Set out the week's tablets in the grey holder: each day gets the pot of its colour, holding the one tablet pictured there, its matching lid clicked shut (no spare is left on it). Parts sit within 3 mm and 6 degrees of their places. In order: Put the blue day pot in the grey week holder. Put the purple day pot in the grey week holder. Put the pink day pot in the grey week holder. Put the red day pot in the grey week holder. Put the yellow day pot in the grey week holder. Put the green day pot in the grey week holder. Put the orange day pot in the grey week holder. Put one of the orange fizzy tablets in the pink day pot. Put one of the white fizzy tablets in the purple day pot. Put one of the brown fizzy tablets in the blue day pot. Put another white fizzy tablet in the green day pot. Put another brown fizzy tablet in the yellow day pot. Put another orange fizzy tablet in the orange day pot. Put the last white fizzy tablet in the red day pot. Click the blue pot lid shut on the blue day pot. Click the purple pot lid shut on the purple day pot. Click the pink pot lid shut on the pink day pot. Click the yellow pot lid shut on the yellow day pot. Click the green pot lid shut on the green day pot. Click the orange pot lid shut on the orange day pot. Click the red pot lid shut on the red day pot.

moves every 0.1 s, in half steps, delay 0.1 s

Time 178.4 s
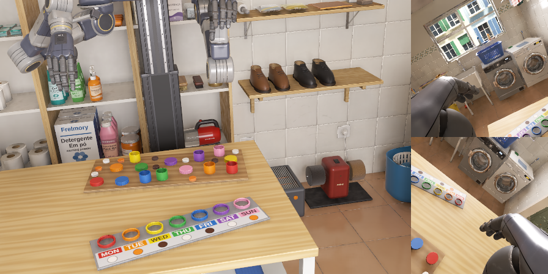C524 R398594573500600500515500401096t515488623i521606624m504606625r487607622l472604602e342587637 L504566584487586451485547587096t515512623i521394624m504394625r487393622l472396602e509611639

L515486508492506483500e605482525
L517498509497504481500e600480533
L519516509503504482500e599478545
L521532511508504485500e597478555
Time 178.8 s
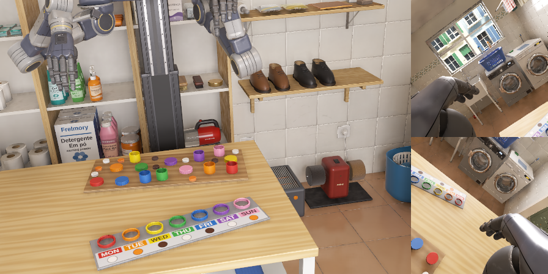C524 R398594573500600500515500401096t515488623i521606624m504606625r487607622l472604602e342587637 L507563585498585447495553585096t515512623i521394624m504394625r487393622l472396602e532606645

L524546514514502488500e586478559
L530556516518500490500e578478562
L533564521521498495500e571478567
L535570525523498497500e563478570
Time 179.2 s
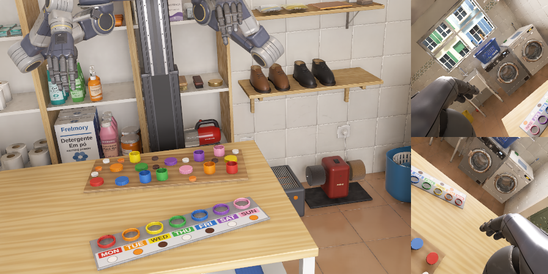C524 R398594573500600500515500401096t515488623i521606624m504606625r487607622l472604602e342587637 L512573588506589455501545589096t515512623i521394624m504394625r487393622l472396602e551601657

L536574529524496499500e552478570
L538574534526494502500e547478569
L535570537526492504500e537482564
L533566539523492505500e530482561
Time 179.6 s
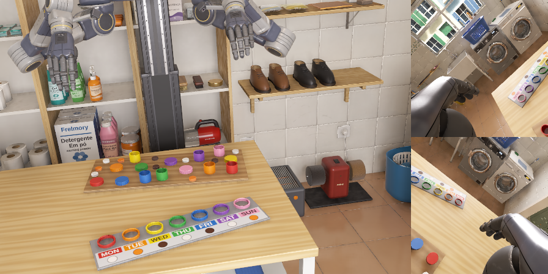C524 R398593573500600500515500401096t515488623i521606624m504606625r487607622l472604602e342587637 L520590594508596473499527596096t515512623i521394624m504394625r487393622l472396602e563596673

L531562539521492507500e524484558
L527554538519492507500e521484552
L523546536517492507500e516486545
L520538531515492506500e511488536
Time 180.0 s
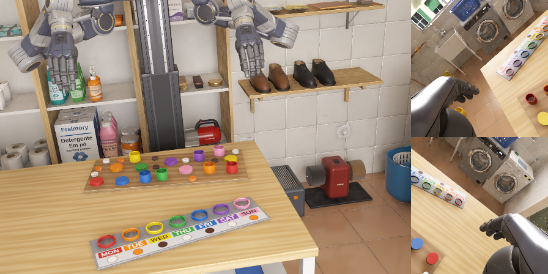C524 R398594573500600500515500401096t515488623i521606624m504606625r487607622l472604602e342587637 L527604603504599489491511599096t515512623i521394624m504394625r487393622l472396602e569593686

L514530526513492506500e508490525
L511522520510494503500e506490517
L506512513e503494510
L503504507502500500500
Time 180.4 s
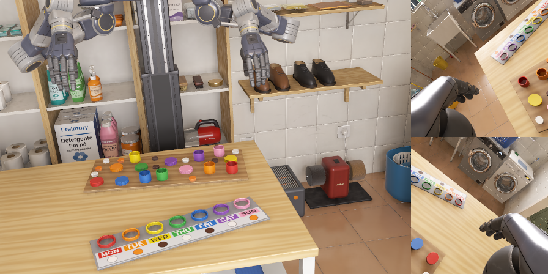C524 R398594573500600500515500401096t515488623i521606624m504606625r487607622l472604602e342587637 L530611609500600499486501599096t515512623i521394624m504394625r487393622l472396602e571591693

L499500504
hold
hold
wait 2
L499498504
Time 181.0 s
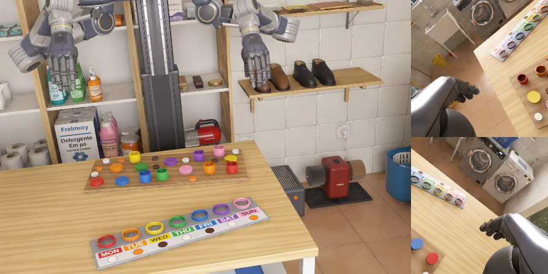C524 R398594573500600500515500401096t515488623i521606624m504606625r487607622l472604602e342587637 L531612609500600500486500599096t515512623i521394624m504394625r487393622l472396602e571591693

hold
L499498504
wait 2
B501500502
B504499511
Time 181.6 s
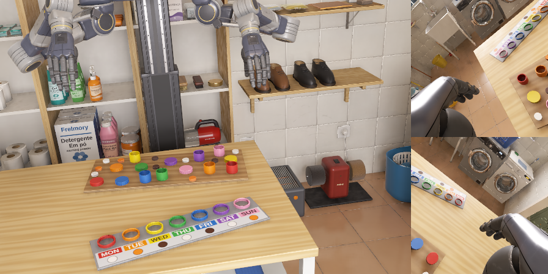C524 R398593573500600500515500401096t515488623i521606624m504606625r487607622l472604602e342587637 L530612610500600500486500599096t515512623i521394624m504394625r487393622l472396602e571591694

B511499526
B518498542
B523498555
B526498563
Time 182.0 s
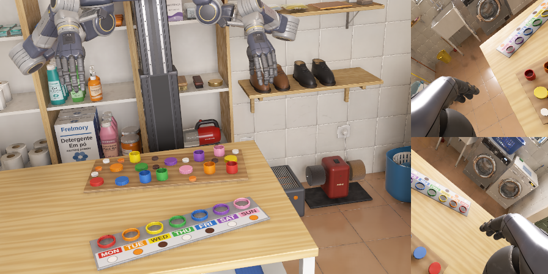C524 R408593567501600500522500402096t515488623i521606624m504606625r487607622l472604602e348587625 L538611613500600500479500598096t515512623i521394624m504394625r487393622l472396602e573591698

B527498565
B525497562
B521498554
B516499540
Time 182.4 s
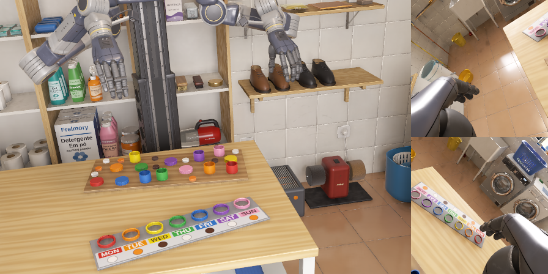C524 R439594550500600501540501408096t515488623i521606624m504606625r487607622l472604602e368587597 L557612619500600501460500592096t515512623i521394624m504394625r487393622l472396602e574591712

B510499524
hold
hold
hold
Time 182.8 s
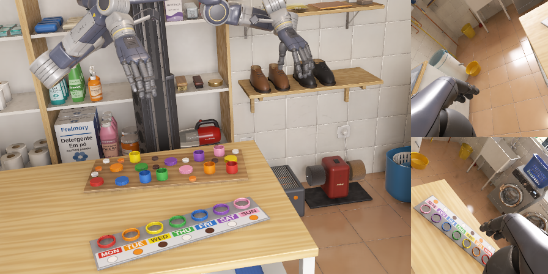C524 R453594546500600500548500412096t515488623i521606624m504606625r487607622l472604602e378587586 L565612625500600500453500588096t515512623i521394624m504394625r487393622l472396602e574591718

hold
hold
hold
hold
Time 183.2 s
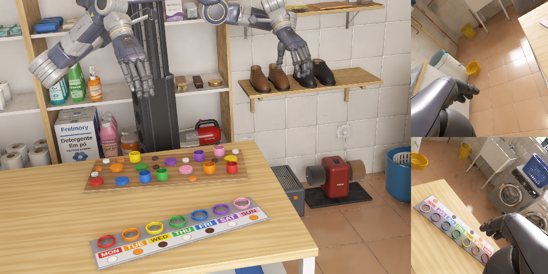C524 R452593546500600500547500412096t515488623i521606624m504606625r487607622l472604602e378587587 L564612625500600500453500588096t515512623i521394624m504394625r487393622l472396602e574591718

hold
hold
R498500504 L498500504
R499510502e503510499 L499510502e501510498
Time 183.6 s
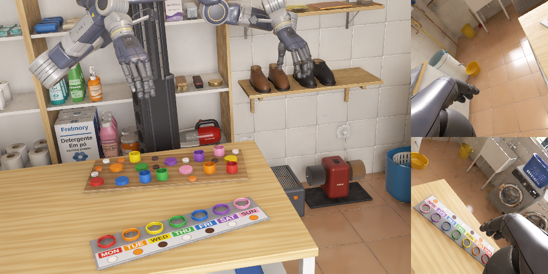C524 R452593546500600500547500412096t515488623i521606624m504606625r487607622l472604602e378587587 L564612625500600500453500588096t515512623i521394624m504394625r487393622l472396602e574591718

R500522500e503524499 L500524500e502524496
R499536502e501536498 L500534500e502536496
R499544502e500544500 L499544502e499546497
R499554502e501552503 L498554504e497552501
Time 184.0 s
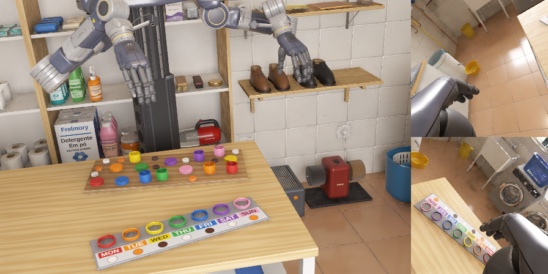C524 R452599546500600500547500412096t515488623i521606624m504606625r487607622l472604602e378592587 L564617625500600500453500588096t515512623i521394624m504394625r487393622l472396602e574595718

R498552504e501550503 L498552504e497550501
R498542504e500544500 L499542502e499544497
R497538501e503540499 L499538502e502540496
R497538501e503540499 L499538502e502540496
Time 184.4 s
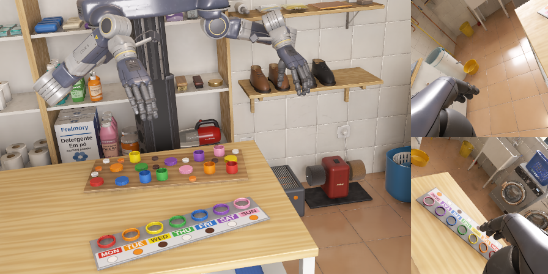C524 R452610546500600500547500412096t515488623i521606624m504606625r487607622l472604602e377602587 L564628625500600500453500588096t515512623i521394624m504394625r487393622l472396602e574606718

R499538502e503540499 L499538502e502540496
R499538502e503540499 L497540501e501540498
R499536502e503538499 L499538502e501538498
R499538502e501538498 L499538502e501538498
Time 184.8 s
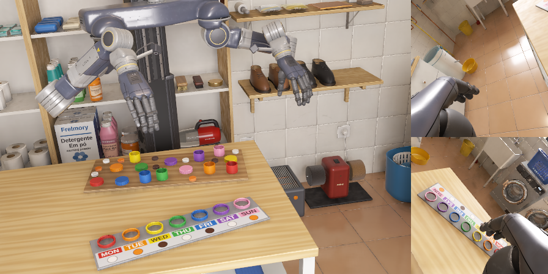C524 R452618546500600500547500412096t515488623i521606624m504606625r487607622l472604602e377612587 L564637625500600500453500588096t515512623i521394624m504394625r487393622l472396602e574615718

R499540502e501540498 L499540502e501540498
R499536502e501538498 L499536502e502538496
R499524502e503530495 L499524502e503530495
R499510502 Le503516495
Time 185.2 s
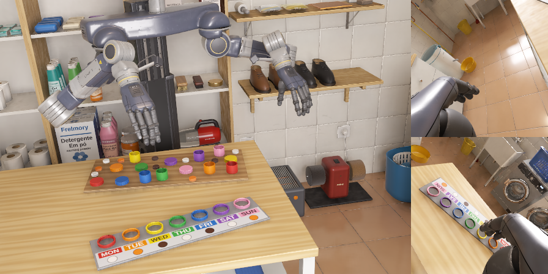C524 R452627546500600500547500412096t515488623i521606624m504606625r487607622l472604602e377620587 L564645625500600500453500588096t515512623i521394624m504394625r487393622l472396602e574624718

hold
R498500504
hold
hold
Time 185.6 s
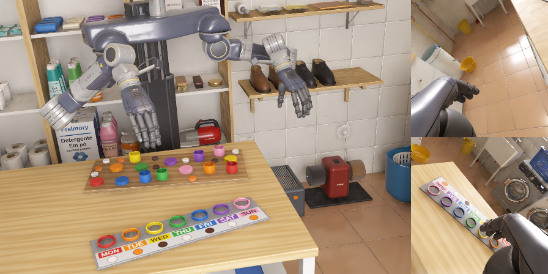C524 R452628546500600500547500412096t515488623i521606624m504606625r487607622l472604602e378622586 L564646625500600500453500588096t515512623i521394624m504394625r487393622l472396602e574625718

E499500
E486499
E460497
E432495
E418494
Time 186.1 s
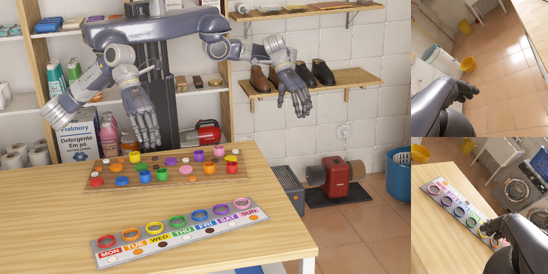C524 R452629546500600500547500412096t515488623i521606624m504606625r487607622l472604602e378622587 L564647625500600500453500588096t515512623i521394624m504394625r487393622l472396602e574626718

E425495
E451497
L498500502
hold
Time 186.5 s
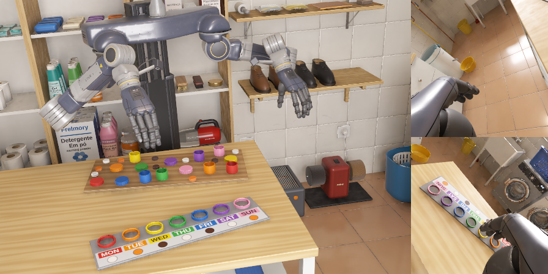C524 R452629546500600500547500412096t515488623i521606624m504606625r487607622l472604602e378622587 L564647625500600500453500588096t515512623i521394624m504394625r487393622l472396602e574626718

hold
hold
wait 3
Ri499500500m500491500r500498500
Ri497500500m500470494r500475500l501490505
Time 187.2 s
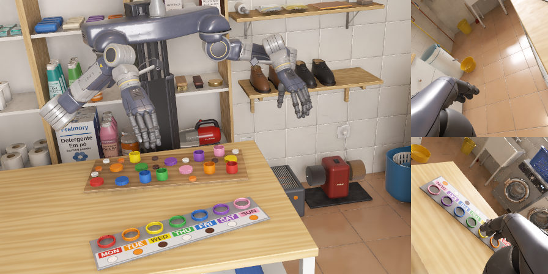C524 R452629546500600500547500412096t515488623i521606624m504606625r487607622l472604602e378622587 L564647625500600500453500588096t515512623i521394624m504394625r487393622l472396602e574626717

Ri495500500m501447474r501445484l504460505
Ri495500500m502450453r502441459l507438483
Rm502471457r502463446l506449456
Rm501491476r501488463l503476456
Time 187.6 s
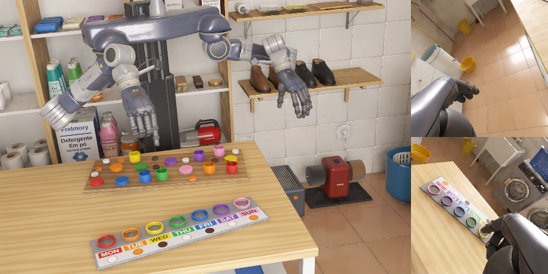C524 R452629546500600500547500412073t515488623i516605624m505547589r489545593l477549598e378622587 L564647625500600500453500588096t515512623i521394624m504394625r487393622l472396602e574626717

Rm500499493r501499485l500498474
Rr501500496l500500494
Rm500500499l501500498
Rr500500499l501500498
Rl501500498
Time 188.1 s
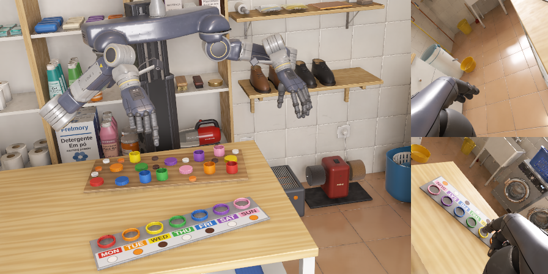C524 R452629546500600500547500412072t515488623i515605624m506544575r490540566l479538561e378622587 L564647625500600500453500588096t515512623i521394624m504394625r487393622l472396602e574626717

Rl500501499
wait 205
R488498519t500506502i500488502
R477502534t500512501i500483498
R470526542i500485496
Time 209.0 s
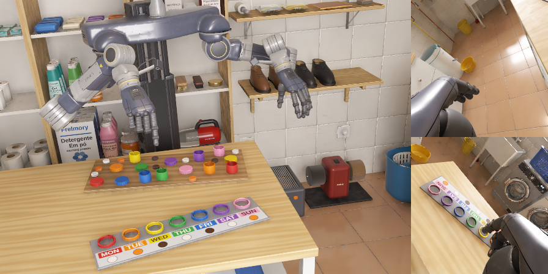C524 R452629547500600500547500412069t515489623i515602624m506544574r490540566l479539560e377622587 L564647625500600500453500588096t515512623i521394624m504394625r487393622l472396602e574626717

R470552542500498500500t500510499i500488488
R473580538t500509495i500495493e470562547
R477596532t500509492i500497494e469570557
R481596528t500505493e476570562
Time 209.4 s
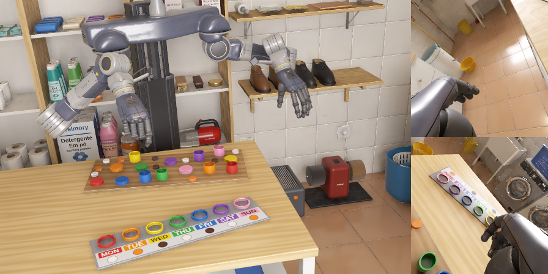C524 R446639556500600500548500412044t515504623i515582615m506544574r490540566l479539560e370633595 L564647625500600500453500588096t515512623i521394624m504394625r487393622l472396602e574626717

R486586523500498500500t500503493
R493568515t500502499i500498499l500500499
R495550508t500505500i501495499m500500498r500500498l500500498
R498526504t500501500i500499500m501500500r500500499l500500499 L500500502
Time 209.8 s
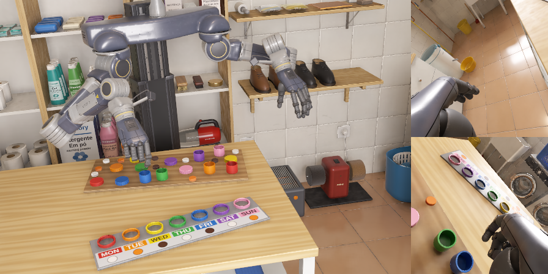C524 R443658560500600500549500413037t516510615i515582613m506544574r490540566l479539560e367646608 L564647625500600500453500588096t515512623i521394624m504394625r487393622l472396602e574626717

Rt500500496i500502500r500500501
Rm500500501r500500501l500500501
hold
hold
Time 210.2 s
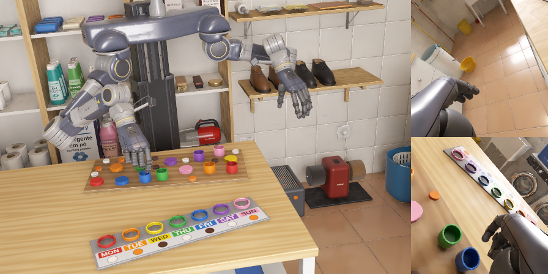C524 R443662561500600500549500413036t516512613i515581613m507544574r490540566l479539559e367649610 L564647625500600500453500588096t515512623i521394624m504394625r487393622l472396602e574626717

hold
R498498502
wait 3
Re488484497
Re471458491
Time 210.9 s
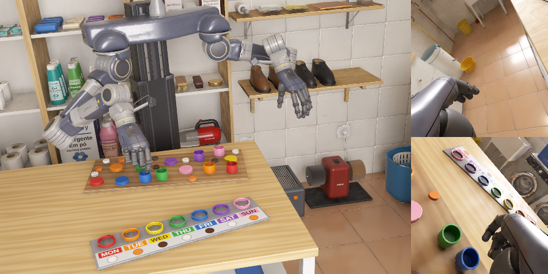C524 R443661561500600500549500413036t515511612i515582613m506544574r490540566l478539560e366649610 L564647625500600500453500588096t515512623i521394624m504394625r487393622l472396602e574626717

Re463440487
Re463434487
Re467430487
Re471426487
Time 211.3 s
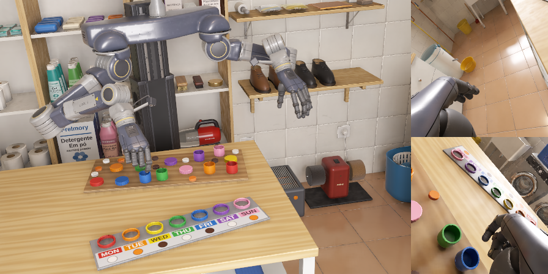C524 R442661561500600500549500413036t515511612i515582613m506544574r490540566l478539560e360637608 L564647625500600500453500588096t515512623i521394624m504394625r487393622l472396602e574626718

Re475424490
R498498502e483424490
Re491446493
hold
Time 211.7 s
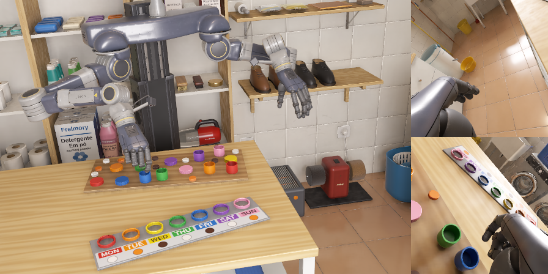C524 R442661561500600500549500413036t515511612i515582613m506544574r490540566l478539560e354621606 L564647625500600500453500588096t515512623i521394624m504394625r487393622l472396602e574626717

hold
R500504502t500501500i500499499
R502526502t501509495i501491495
R504546502t501512495i501488495e504522502
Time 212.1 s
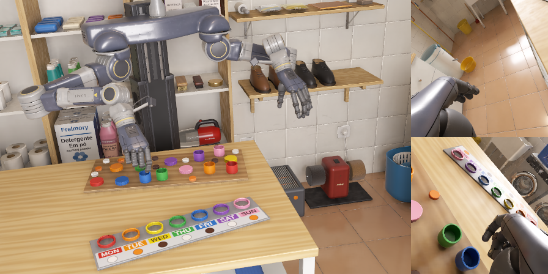C524 R443662561500600500549500413035t515512612i515581612m506544574r490540566l478539560e353618605 L564647625500600500453500588096t515512623i521394624m504394625r487393622l472396602e574626717

R504538502i501490497
R500518500t501504498i501494499
Rt500498499i500498499
R498500502t500498499i501498499m500500499r500500499
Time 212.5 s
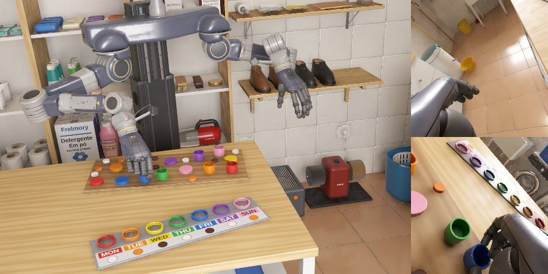C524 R443669561500600500549500413020t517522607i517570608m506544574r490540566l478539560e354622606 L564647625500600500453500588096t515512623i521394624m504394625r487393622l472396602e574626717

Rt500502499i501496498m500500497r500500497l501500497
R500496502t500505499i501495498
R504482498m500500497r500500497
R509468489t500506499i500494499m500500497r500500497l501500497
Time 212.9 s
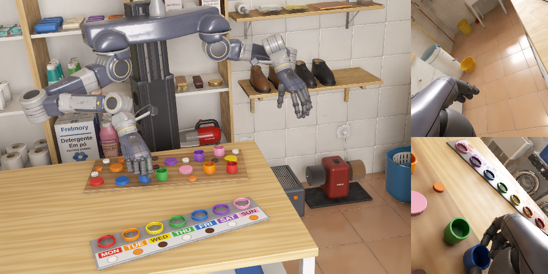C524 R443669561500600500549500413019t517522606i517568607m506544571r490540563l479539557e354622606 L564647625500600500453500588096t515512623i521394624m504394625r487393622l472396602e574626718

R525470468i501493499m500500497r500500497
R543480448500498500500i501493498m500500497r500500497e545484448
R556490433m500500497r500500497l500500498e557486441
R561496425498498500500e565488442
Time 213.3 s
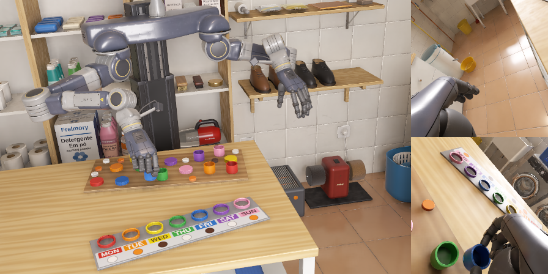C524 R450663552500600500550500413018t517523607i517569608m506544568r491540560l479539554e360619599 L564647625500600500453500588096t515512623i521394624m504394625r487393622l472396602e574626718

R563498423498498500500m500500497r500501498l500501498
R563498423498498500500
R561498423
R561498423498498500500i501492497m500501498r499501499l500501499e580490461
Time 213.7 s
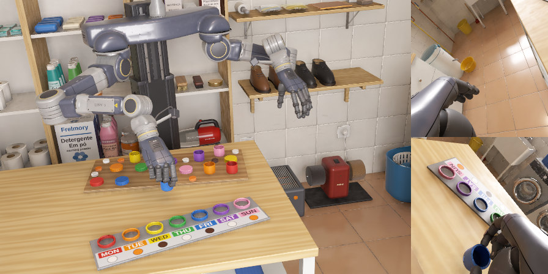C524 R464663535500600500551501414018t517523607i517569608m506544564r491540558l479540552e375617587 L564647625500600500453500588096t515512623i521394624m504394625r487393622l472396602e574626717

R563498423e583488465
R561500423498498500500e587494472
R557500427r500501499l500501499e588496478
R550500436498498498500e584498483
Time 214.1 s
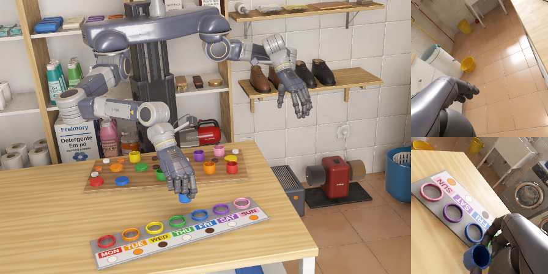C524 R478663518499600501552501415019t517523607i517569608m506545563r490541557l479541551e393615579 L564647625500600500453500588096t515512623i521394624m504394625r487393622l472396602e574626718

R536506453e567500490
R523512468r500502499
R509508485498500500500
hold
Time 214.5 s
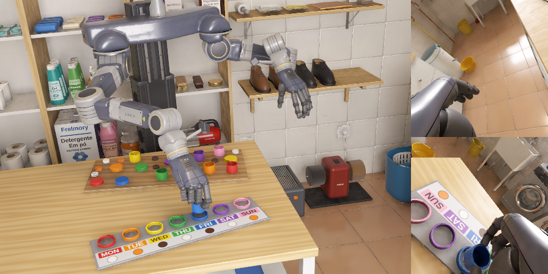C524 R486665508500600500553500415019t517523607i517569608m506545563r490543556l478542551e407615577 L564647625500600500453500588096t515512623i521394624m504394625r487393622l472396602e574626718

hold
hold
R496510500t500503499i501494498
R496518498t500501499i500498499
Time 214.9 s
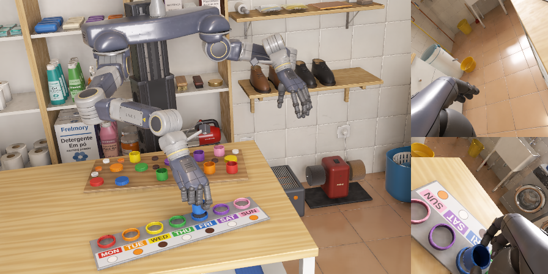C524 R486665508500600500553500415019t517523607i517569608m506545563r490543556l478542551e408615577 L564647625500600500453500588096t515512623i521394624m504394625r487393622l472396602e574626718

R498520500t500499500i500501500
R498518502t500498500i500502500
R498510502t499496500i499503500
R498498502t498495500i500504500
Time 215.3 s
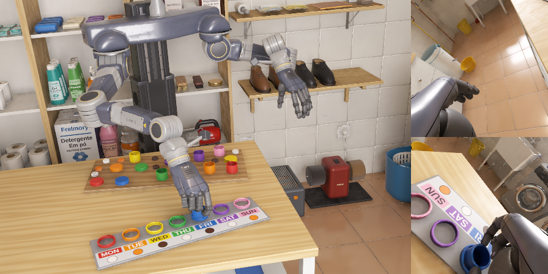C524 R485670508500600500553500415021t517521607i517571608m506545563r490543556l478542551e408617577 L564647625500600500453500588096t515512623i521394624m504394625r487393622l472396602e574626718

R499480506500498500500t498490506i498512505m500499505r500498504l500498504
R499464514500494500500t499493505i498510505m500499506l500499503
R496460540500490500500t500495504i499506503m500500506r500498507l501498506
R496464568500488500500m500500506r500499504l500499503e456486502
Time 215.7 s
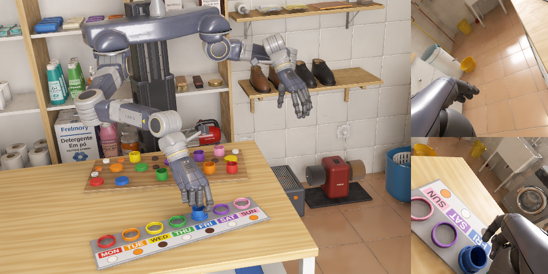C524 R486665510500600500555500417035t515512612i515582613m506544568r490541559l478541554e407616577 L564647625500600500453500588096t515512623i521394624m504394625r487393622l472396602e574626718

R496476590500486500500m500500505r500500504l500500503e449494506
R497490606500484500500r500500502l500500502e447502509
R498498614502482500500m500500502r500500502e451506512
R498500614502480500500r500500502e457508512
